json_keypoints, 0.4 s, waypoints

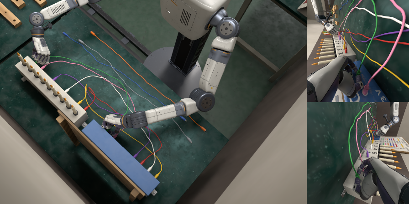R 715 -423 44, 74 -1 -67, -5 100 -6, 0, tips 18 35 106, 21 57 108, 6 44 71, -10 40 63, -21 39 57. L 725 102 47, 71 1 -71, 11 99 12, 1, tips 19 -35 106, 18 -58 108, 7 -45 63, -10 -43 55, -22 -42 51. Base. Camera 933 434 1490, -31 -18 -93, -68 73 9
{"right": {"points": [625.7, -422.3, 124.0, 715.3, -433.7, 44.4, 714.4, -413.3, 43.1], "thumb": [17.9, 35.1, 105.9], "index": [20.7, 57.4, 107.6], "middle": [6.4, 43.7, 71.2], "ring": [-9.6, 39.9, 63.0], "little": [-21.1, 39.4, 57.0]}, "left": {"points": [640.3, 100.7, 132.0, 726.2, 111.9, 48.2, 723.9, 91.2, 45.8], "thumb": [19.2, -35.3, 105.8], "index": [18.4, -57.8, 107.7], "middle": [6.7, -44.8, 62.9], "ring": [-10.4, -43.0, 55.4], "little": [-22.3, -41.6, 50.5]}, "base": [0.0, 0.0, 0.000]}

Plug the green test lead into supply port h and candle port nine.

{"right": {"points": [627.3, -421.2, 124.2, 716.8, -432.1, 44.4, 715.9, -412.1, 43.1], "thumb": [20.1, 53.0, 96.1], "index": [21.8, 41.3, 97.7], "middle": [6.4, 43.7, 66.3], "ring": [-9.6, 39.9, 58.3], "little": [-20.9, 39.8, 53.8]}, "left": {"points": [646.7, 101.7, 131.5, 733.1, 112.7, 48.3, 731.0, 92.5, 46.0], "thumb": [16.1, -52.4, 95.7], "index": [22.3, -40.8, 96.8], "middle": [6.7, -44.5, 63.3], "ring": [-10.7, -43.4, 56.0], "little": [-21.6, -41.8, 51.4]}, "base": [0.0, 0.1, -0.001]}
